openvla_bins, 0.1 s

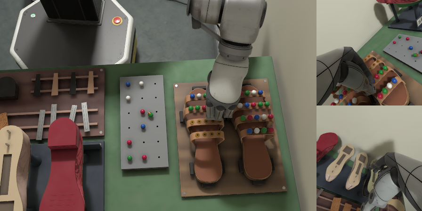R -399 -49 604, 1 37 93, -9 93 -36, 104, tips 9 -10 133, 25 112 135, 7 113 135, -11 113 131. L 123 5 825, 1 43 90, 21 -88 42, 0, tips 19 -45 121, 20 -56 123, 7 -47 78, -10 -44 70. Base. Camera 839, -2 -37 -93

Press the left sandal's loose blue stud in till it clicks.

128 128 128 128 128 128 255 128 128 128 128 128 128 128 128 128 128 128 128 128 129 132 128 128 128 0 128 128 128 128 128 128 128 128 127 128 128 127 128 128 128
